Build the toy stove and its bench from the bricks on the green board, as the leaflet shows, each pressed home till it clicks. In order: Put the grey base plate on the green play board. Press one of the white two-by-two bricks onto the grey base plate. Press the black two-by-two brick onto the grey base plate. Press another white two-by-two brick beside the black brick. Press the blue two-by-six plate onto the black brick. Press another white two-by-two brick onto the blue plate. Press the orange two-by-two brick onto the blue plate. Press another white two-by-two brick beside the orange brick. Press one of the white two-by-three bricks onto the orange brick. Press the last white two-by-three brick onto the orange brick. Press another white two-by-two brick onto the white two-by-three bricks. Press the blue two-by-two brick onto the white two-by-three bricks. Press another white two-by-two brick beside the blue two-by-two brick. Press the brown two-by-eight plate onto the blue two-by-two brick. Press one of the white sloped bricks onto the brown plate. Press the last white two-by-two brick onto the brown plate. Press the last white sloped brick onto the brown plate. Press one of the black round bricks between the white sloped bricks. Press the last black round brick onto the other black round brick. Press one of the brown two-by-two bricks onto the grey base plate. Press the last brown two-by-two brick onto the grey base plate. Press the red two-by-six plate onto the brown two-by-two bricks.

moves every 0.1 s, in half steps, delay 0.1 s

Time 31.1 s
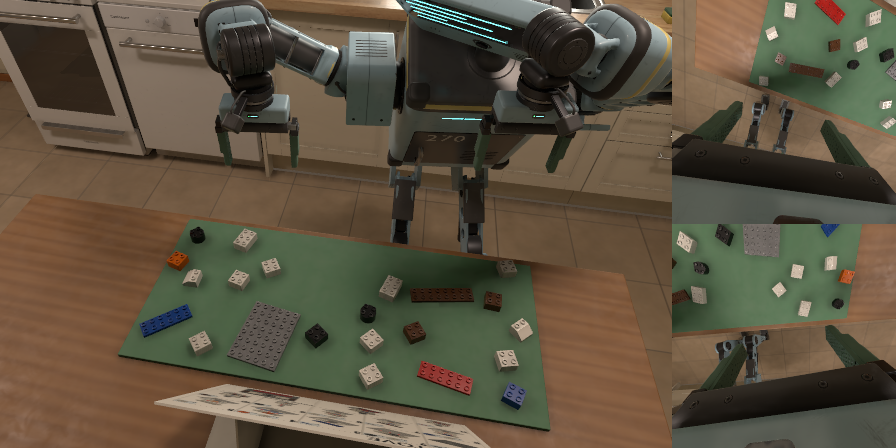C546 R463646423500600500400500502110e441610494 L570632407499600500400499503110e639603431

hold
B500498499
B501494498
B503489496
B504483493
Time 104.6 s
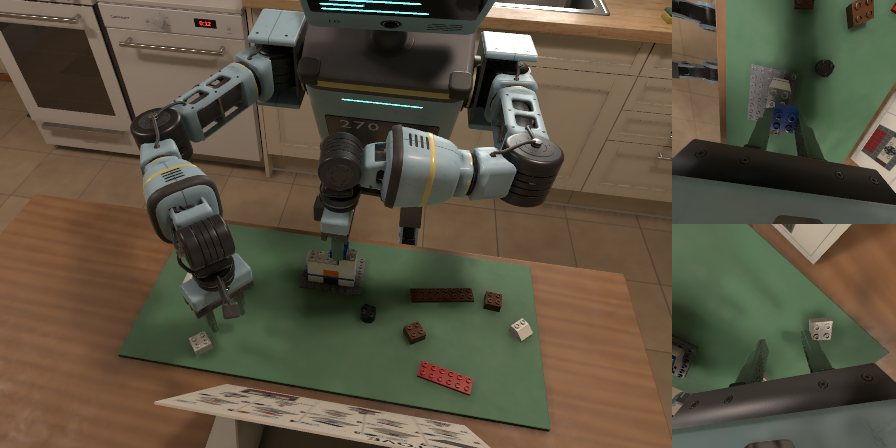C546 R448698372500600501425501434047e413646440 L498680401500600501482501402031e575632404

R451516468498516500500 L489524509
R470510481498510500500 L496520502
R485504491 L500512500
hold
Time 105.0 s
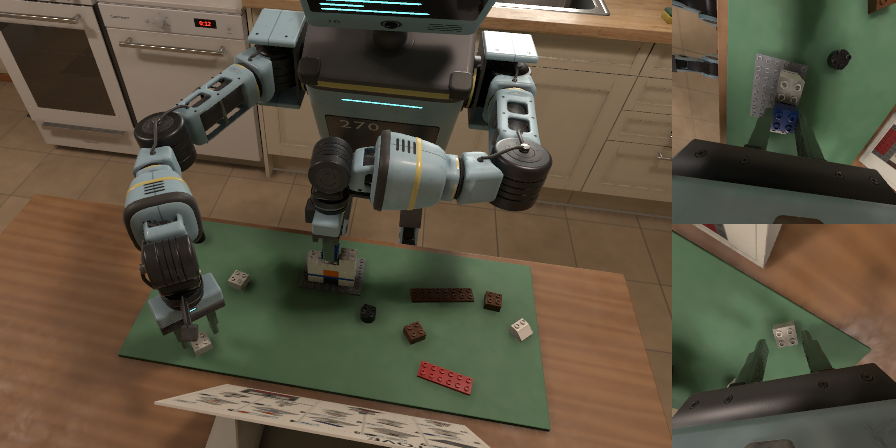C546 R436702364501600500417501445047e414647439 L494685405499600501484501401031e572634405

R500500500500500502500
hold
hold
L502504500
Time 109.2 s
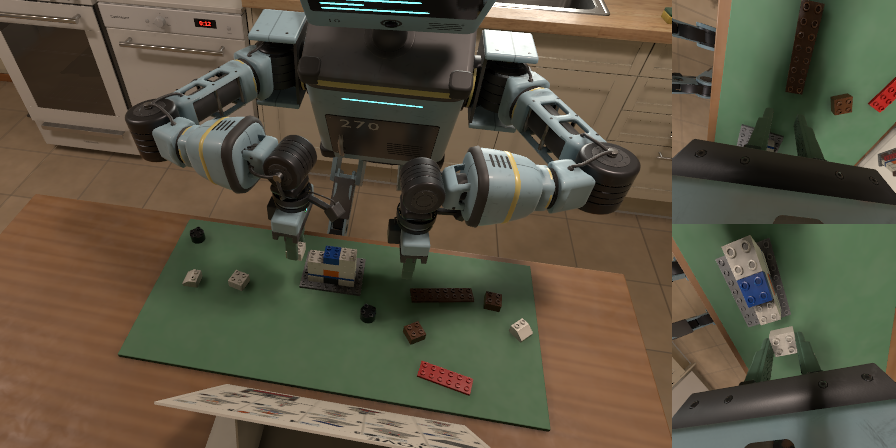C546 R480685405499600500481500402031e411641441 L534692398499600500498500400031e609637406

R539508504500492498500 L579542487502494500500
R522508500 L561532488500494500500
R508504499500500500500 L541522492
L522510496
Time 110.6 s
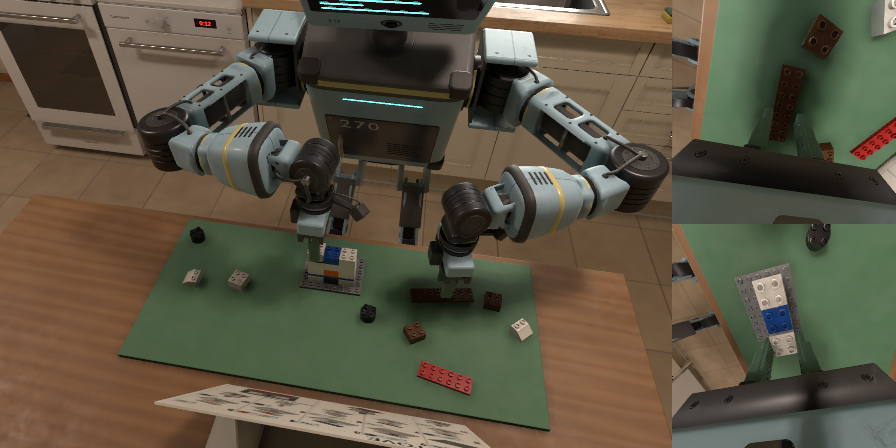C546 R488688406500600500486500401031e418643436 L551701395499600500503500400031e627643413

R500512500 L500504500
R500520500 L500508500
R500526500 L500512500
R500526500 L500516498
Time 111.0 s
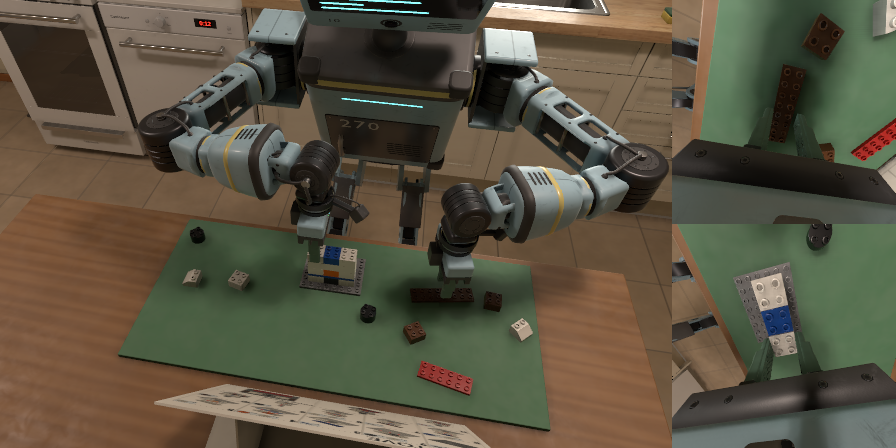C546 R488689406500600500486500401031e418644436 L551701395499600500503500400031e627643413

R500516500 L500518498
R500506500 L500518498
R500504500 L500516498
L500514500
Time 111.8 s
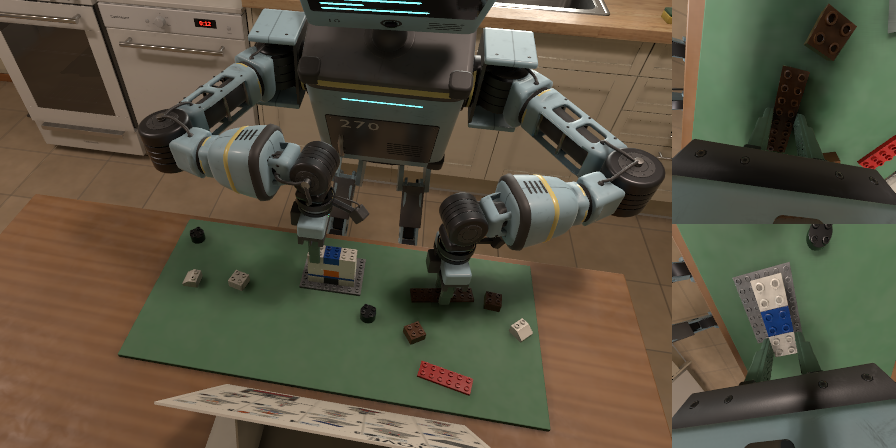C546 R488689406500600500486500401031e418644436 L551707395499600500503500400031e627646413

hold
hold
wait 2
R500502500502500500516 L500482500
L496458500500502500500
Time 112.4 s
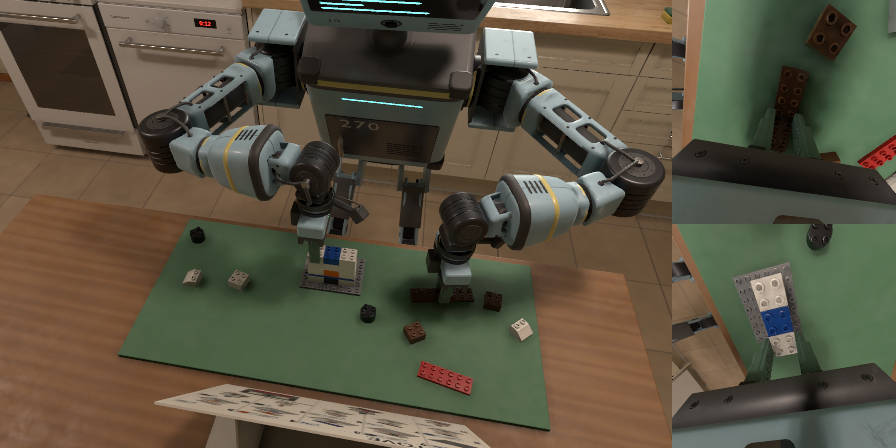C546 R488689406500600500486500401031e418644436 L551707395499600500503500400025e627646413

L484430501500504500500e489462493
R496502502 L468416505502506500500e475450486
R480496504 L444414507502508500500e448454477
R458488506500500500500 L421424511500508500500
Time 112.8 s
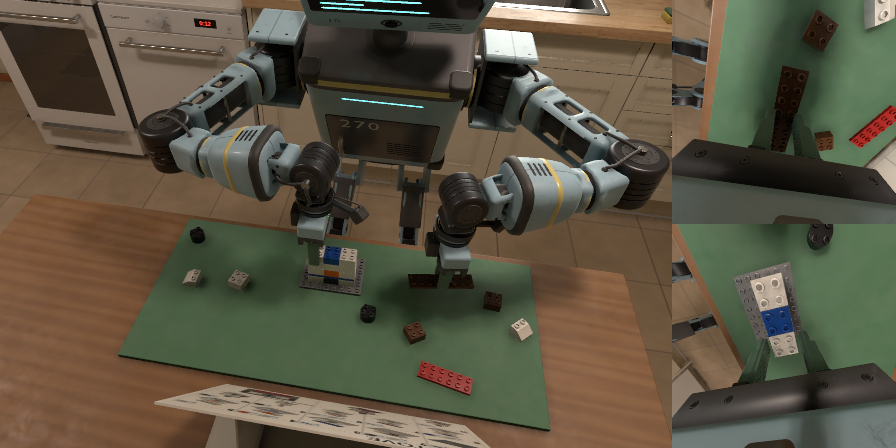C546 R488689406500600500486500401047e418644436 L548693396499600500500500400025e624638412

R430486506 L401444515500510500500
R406488507e433490554 L391464518500510500500
R392496504e428492565 L387478518498508500500
R386506501e428500573 L385488519498508500500
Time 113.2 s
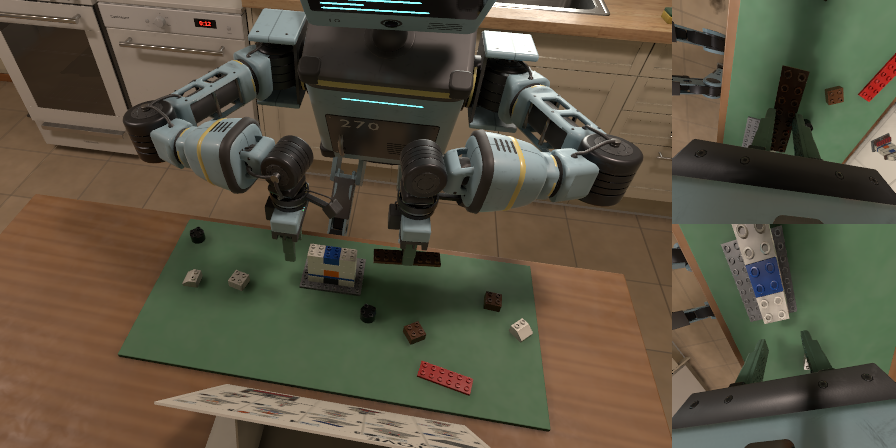C546 R474687407500600500486500401047e407643445 L528680399500600501492501400025e605632405

R383520497e438508572 L385494519500510500500
R387528490 L389496518500508502500
R388538488 L413506514500506502500
R394540486 L445512509
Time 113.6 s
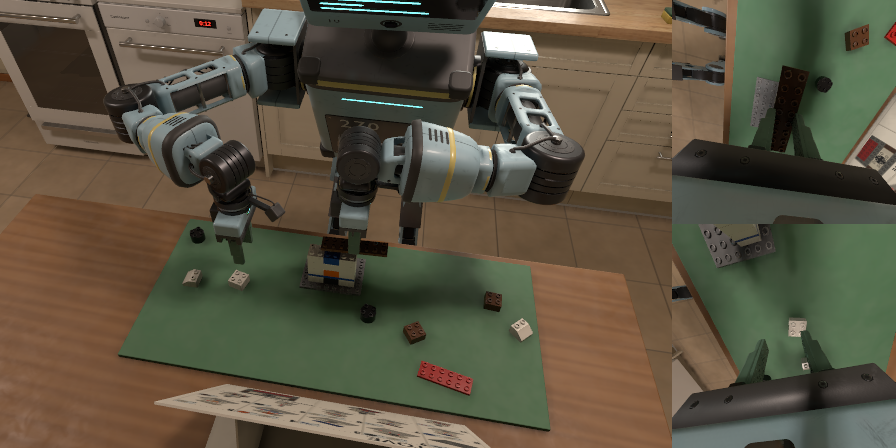C546 R448691406500600500486500401047e393644460 L503678404500600501486501401025e580630404

R406540485 L474514504
R420536487 L494514501
R443528491
R465518493
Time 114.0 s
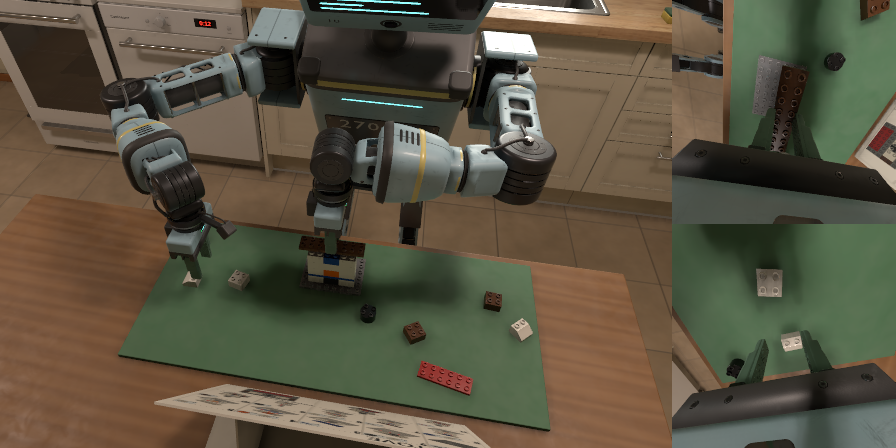C546 R428699403500600501486501401047e388647469 L495681405499600501485501401025e573631405

R486508495 L500500500
hold
hold
L500504502
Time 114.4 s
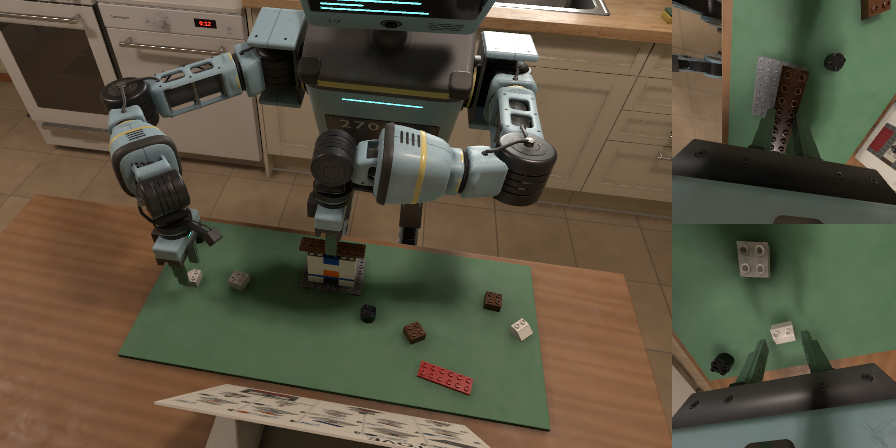C546 R423702403500600501486501401047e387648471 L495681405499600501485501401025e573632405

L500506502
R500500500 L500508502
L500508502
R500502500 L500508500
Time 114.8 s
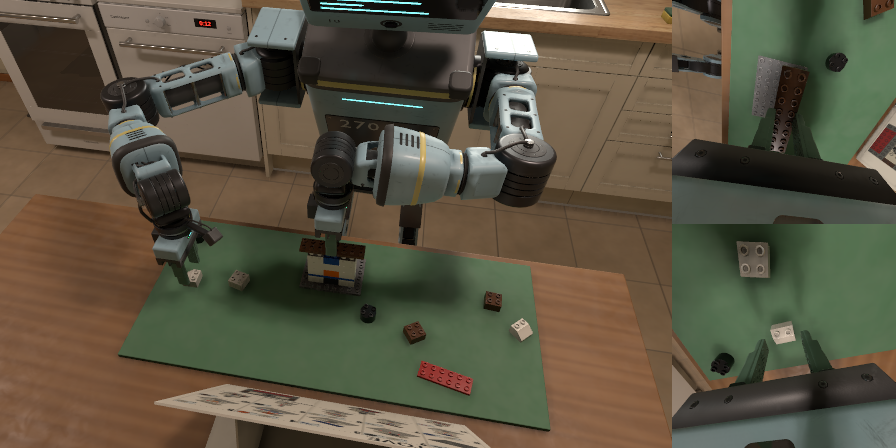C546 R423702403500600500486500401047e387648471 L495683405499600501485501401025e573632405

R500506500 L500508500
R500512500 L502514500
R502514500e500498500 L502526500
R502516500 L502536500
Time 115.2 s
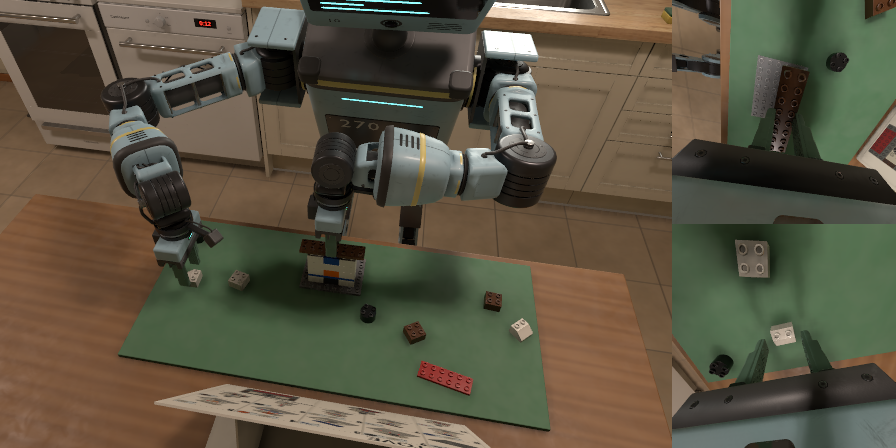C546 R423703403500600500486500401047e387648471 L495683405499600500485500401025e573633404

R500516498 L502542500
R498516498 L502528500
R498514496 L502512500
L502508500
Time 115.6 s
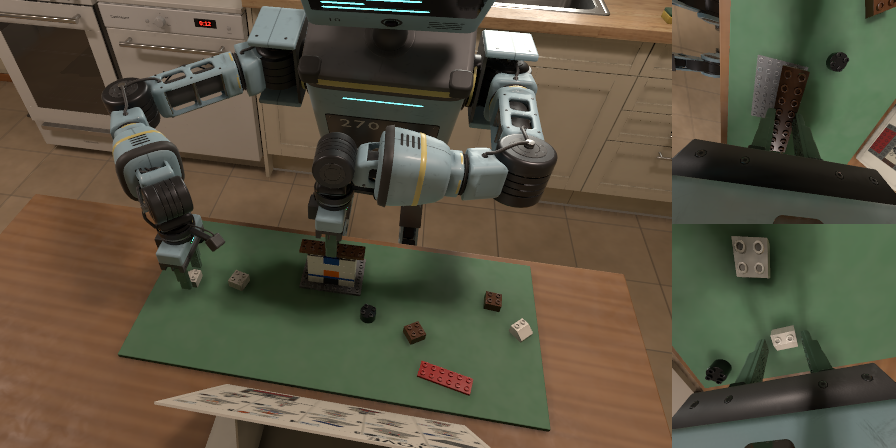C546 R423706403500600500486500401047e387649471 L495683405498600500485500401025e573633404

hold
R500498500500500500469
hold
hold
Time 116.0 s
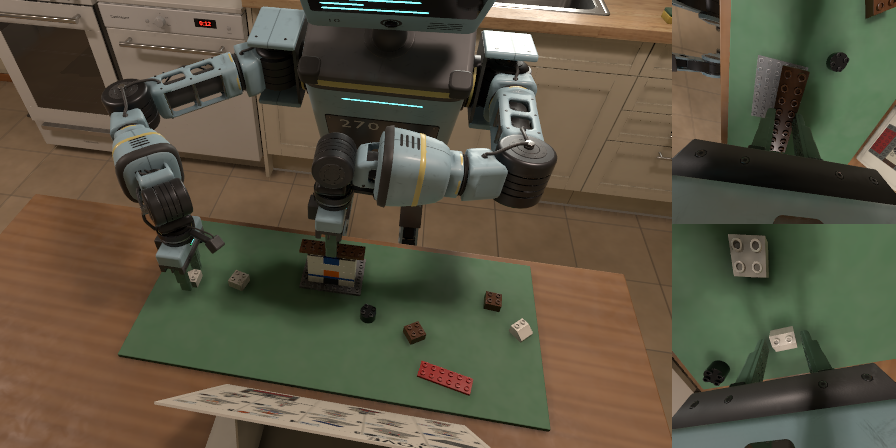C546 R423707403500600501486501401039e387649471 L495683405499600500485500401025e573633404

hold
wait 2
L500500500
L500492500500500500500
L500488500
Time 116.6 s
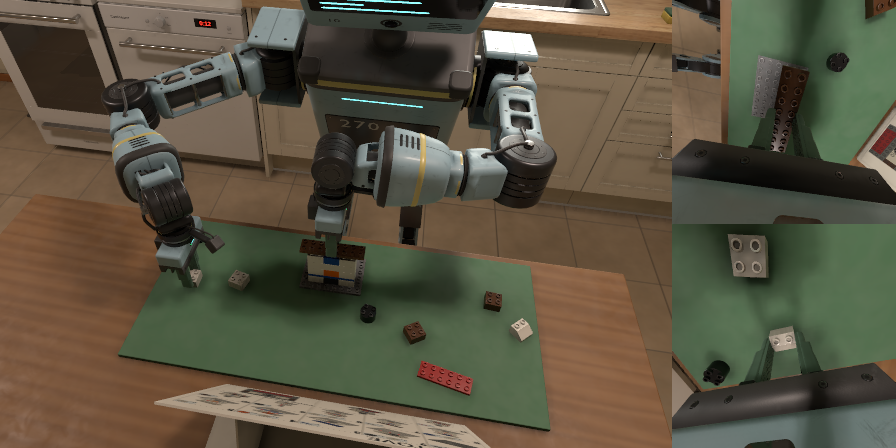C546 R423707403500600501486501401031e387649471 L495683405499600500485500401025e573633404

L500492500
hold
hold
L500502500
L502504498502498502500
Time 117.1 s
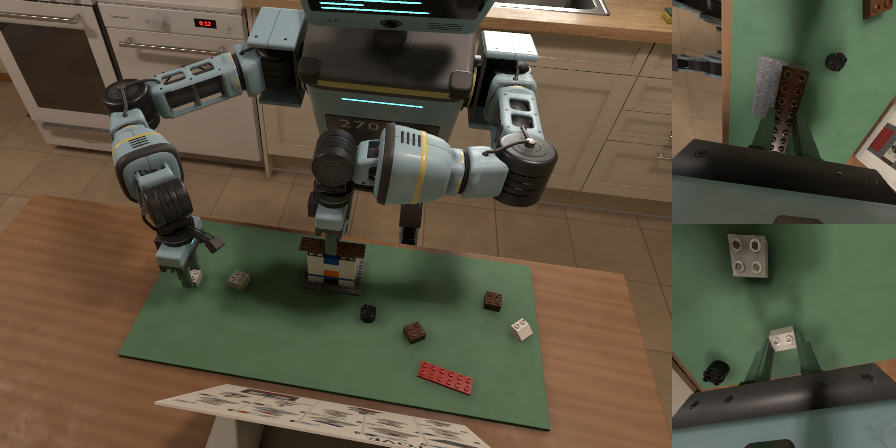C546 R423707403500600501486501401031e387649471 L495682405499600500485500401025e573632405

L502506498
L500506500
L500506502
L500508500
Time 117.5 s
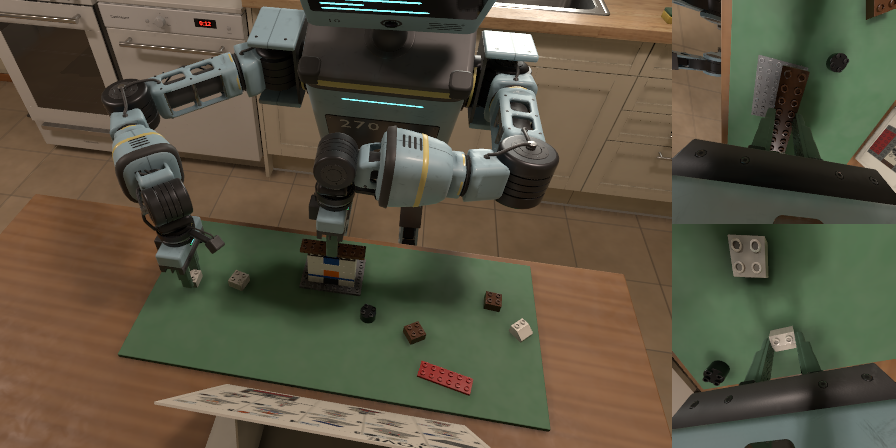C546 R423707403500600501486501401031e387649471 L495683405498600501486501401025e574633404

L500516500
L500526500
L500538500
L500544500
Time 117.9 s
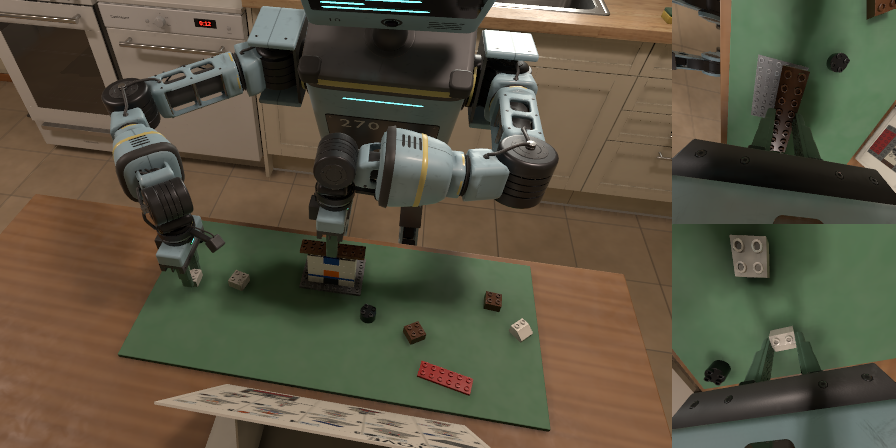C546 R423707403500600500486500401031e387649471 L495683405498600500486500401025e574633404

L500530500
L500512500
L500508500
hold
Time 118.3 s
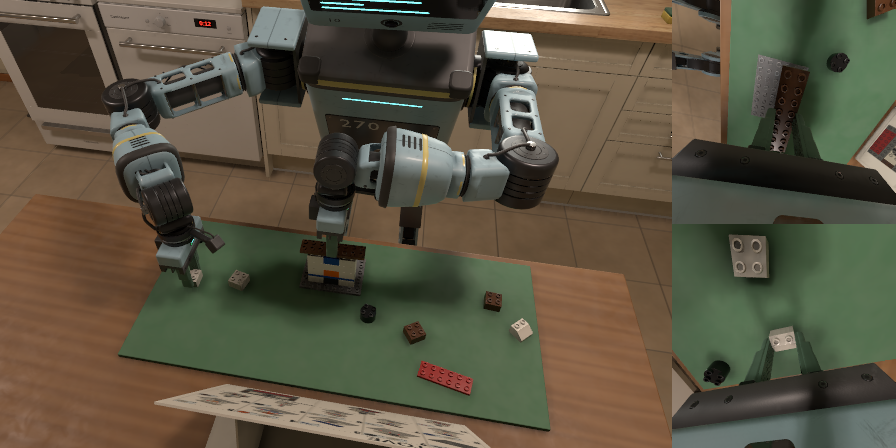C546 R423707403500600501486501401031e387649471 L495683405498600501486500401025e574633404

hold
L500498500
L500492500
L500490500
L500492500
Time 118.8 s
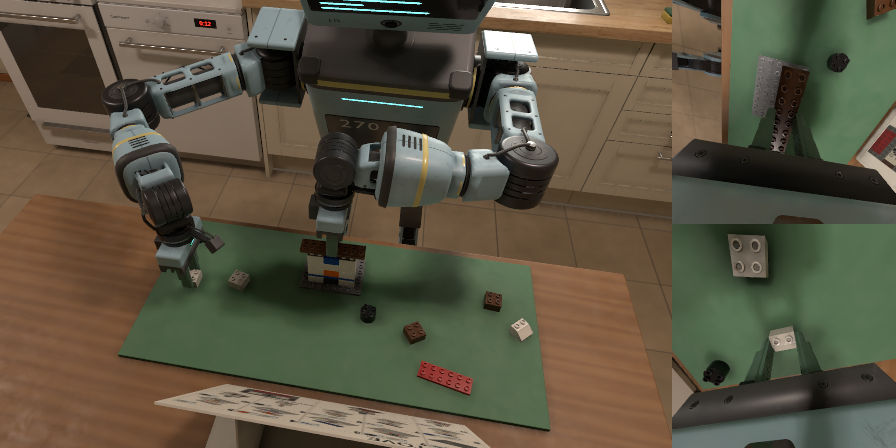C546 R423707403500600501486501401031e387649471 L495683405498600501486501401025e574633404

hold
hold
hold
L498502500
L498506498500500502500
